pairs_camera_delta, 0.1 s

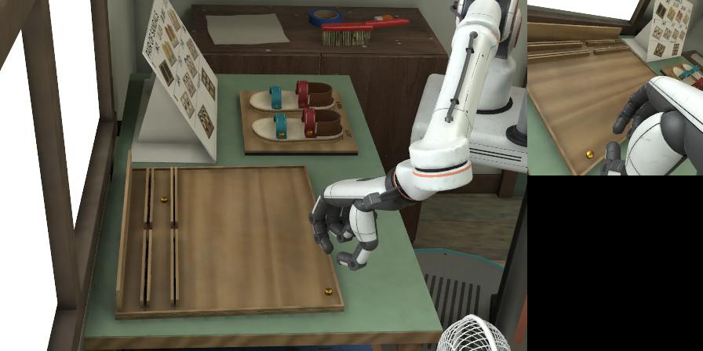R 125 145 1369, -18 87 45, -58 -47 67, 4, tips 24 48 155, 26 85 157, 9 62 105, -14 57 94, -30 56 84. Base. Camera 923, 4 -84 -54

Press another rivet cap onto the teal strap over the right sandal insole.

position x=-2 y=+30 z=-4 rotation rx=-1.0 ry=-0.2 rz=+0.3 grip=+1 thumb thumb_x=+0 thumb_y=+0 thumb_z=+0 index index_x=+0 index_y=+0 index_z=-1 middle middle_x=+0 middle_y=+0 middle_z=+0 ring ring_x=+0 ring_y=+0 ring_z=+1 little little_x=+0 little_y=+0 little_z=-1 | base forward=+0 left=+0 turn_left=+0.0
